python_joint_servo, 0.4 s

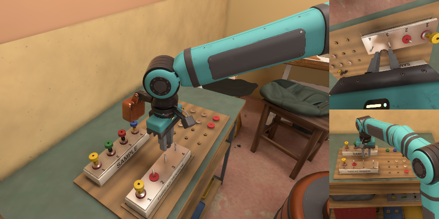R joints -10 15 94 0 71 27, 785 131 842, 0 -1 -100, 28 96 0, 25. Camera 646 530 1279, 27 -76 -59, -95 -30 -4
arm.servo_j([-0.181, 0.263, 1.633, -0.006, 1.242, 0.467])
arm.gripper.move(0.025)

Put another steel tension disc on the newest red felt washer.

arm.servo_j([-0.274, 0.322, 1.570, -0.001, 1.244, 0.559])
arm.gripper.move(0.000)
